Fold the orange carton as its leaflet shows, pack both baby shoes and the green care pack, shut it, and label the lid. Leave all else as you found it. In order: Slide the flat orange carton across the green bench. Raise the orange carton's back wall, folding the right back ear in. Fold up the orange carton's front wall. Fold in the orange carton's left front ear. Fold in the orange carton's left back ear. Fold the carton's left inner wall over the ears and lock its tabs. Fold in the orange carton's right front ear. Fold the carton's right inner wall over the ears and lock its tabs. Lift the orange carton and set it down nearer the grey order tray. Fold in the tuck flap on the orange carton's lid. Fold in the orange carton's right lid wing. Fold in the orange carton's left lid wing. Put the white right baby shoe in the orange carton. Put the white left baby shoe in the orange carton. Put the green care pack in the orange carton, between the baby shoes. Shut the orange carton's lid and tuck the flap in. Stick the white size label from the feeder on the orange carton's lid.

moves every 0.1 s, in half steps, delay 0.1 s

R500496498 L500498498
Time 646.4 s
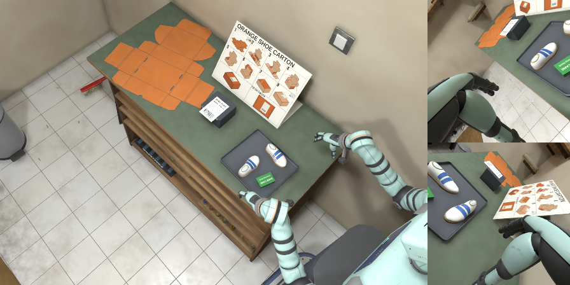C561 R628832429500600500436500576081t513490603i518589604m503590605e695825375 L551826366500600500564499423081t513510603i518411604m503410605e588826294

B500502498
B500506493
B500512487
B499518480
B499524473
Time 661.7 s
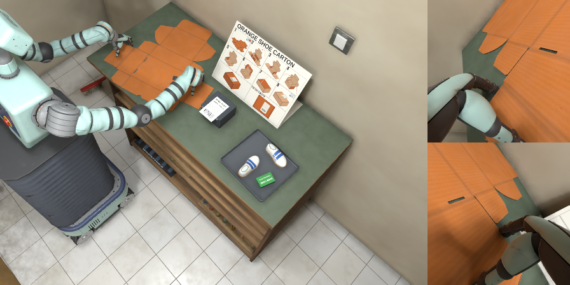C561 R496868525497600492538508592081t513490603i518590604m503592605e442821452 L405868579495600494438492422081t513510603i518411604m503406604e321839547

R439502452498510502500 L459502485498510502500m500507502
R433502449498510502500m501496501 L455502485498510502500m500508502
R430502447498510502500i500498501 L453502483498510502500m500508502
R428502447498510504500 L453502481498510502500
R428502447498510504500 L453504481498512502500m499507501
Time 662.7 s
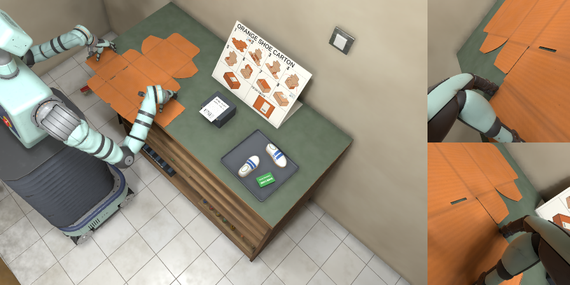C561 R461868499497600494556507583081t513490603i518589604m504590605e423846417 L383868570495600496424493436081t513510603i518410604m503411605e297846544

R477502484498502504500 L484502495498504504500
hold
L498504498
hold
L498504500
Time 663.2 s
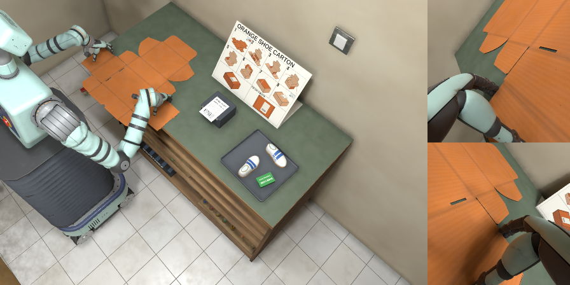C561 R458868496496600494557507582081t513489603i518589604m504590605e421847415 L381868569494600495422493437081t513511603i518411604m503411605e296846543

R498502504 L498504504 B499499500
R497502510 L497504510m500504501 B496497499
R499502516m500496501 L497504516 B494495499
R499502520 L495504520 B492493499
R498502526498498502500i500498500 L496504524498498502500m500503501 B490492498
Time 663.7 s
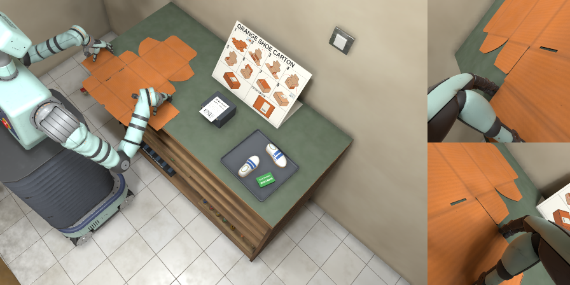C561 R458867496495600494557508582081t513489603i518589604m503590605e422847415 L380868569494600495422493438081t513511603i518411604m504411605e296845542

R498504528i499497500m500496500 L496504526m499503502 B489492498
R498504528i499496501 L496502526 B490492498
R498502524i499493503 L496504524m500503502 B491492499
R501502520i500491503 L499504520 B492494499
R499502516m501496501 L497504516 B494495499
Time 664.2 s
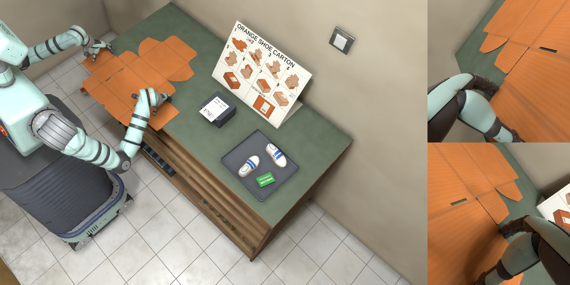C561 R458867496495600494557508582081t513489603i518587605m503589605e422846415 L380868569495600495422493437081t513511603i518411604m503410606e296843539

R497504510m501497501 L497504510m500504501 B496497499
hold
Ri499494501m500501500 Lm501504500
Ri499493501m500501500
R498504498m500502500
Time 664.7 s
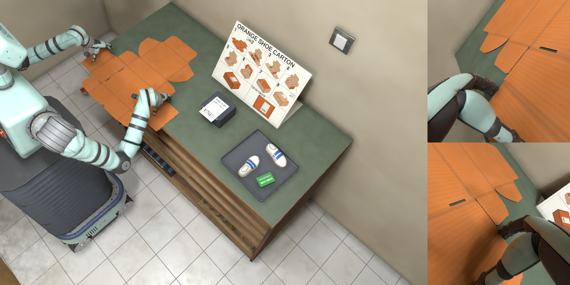C561 R457867496495600494557507582081t513490603i517585605m504587606e422846414 L380868569495600495422493438081t513511603i518411604m503410605e296842538

Ri500493502
Ri500492502
Ri500491502m500501500
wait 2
R502474502506494498500t500504501m500496499 L500472496500502500500
R505454508514488497500t500510501i500490500m500490499 L503452488500506498500
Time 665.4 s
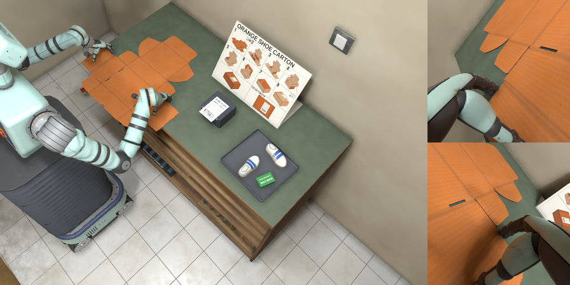C561 R458867496495600495557507582081t513490603i517581606m504589606e422846414 L380867569494600495422492438081t513511603i518411604m504411605e296842538

R511462517524476496500t500511501i501494499m500489500 L506458468500514494500m500499500
R517480521532466494500t500513500i501495498m500487500 L510476449503524492500m500497499
R518490523538462495500t500511500i500499499m500489500 L515488425503536488500
R520494525542462495500t500505500i500498500m500495500 L522494409503544484500
R522494528545462493500t500501500m499500500e504496494 L523496401503548482500
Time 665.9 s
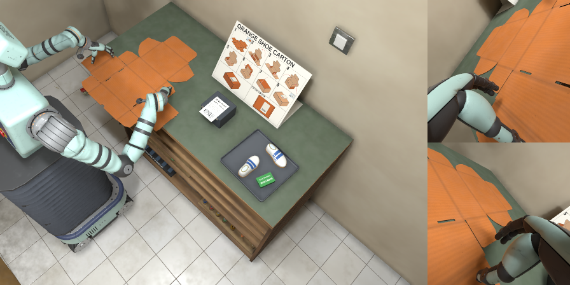C561 R462860504497597525528476593052t513507605i518572605m504572605e426843409 L385860553503600498408503461081t513511603i518411604m504411605e294843536

R524494528543462493500t500505500i500494500m500499500e505496508 L523498399503548482500
R524496528543462493500t500502500i500499500m500498500e508494525 L523498399503550482500
R524496528543462493500t500505500i500498500e509494541 L523496401501550482500
R524496528543462493500t499500500i500502500e510488561 L523496403501548482500
R520502529539464493500t500499500m500499500 L520500411501544482500
